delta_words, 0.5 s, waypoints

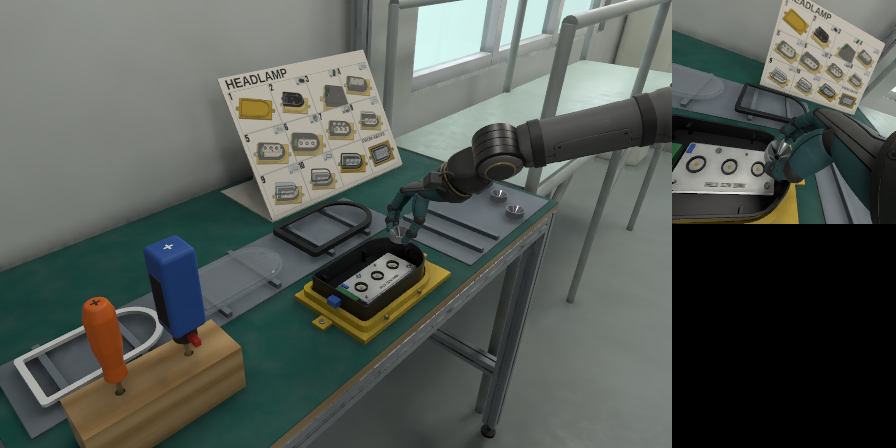R 110 428 699, -34 93 -14, -37 1 93, 29, tips 13 18 104, 20 58 105, 6 61 105. Base. Camera 507, 0 51 86, 100 -1 0

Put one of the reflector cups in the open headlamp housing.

R left 68 down 17 near 74 tipaway 1 tipright 1 close 15t501516496i499492498m500493497 B500500500
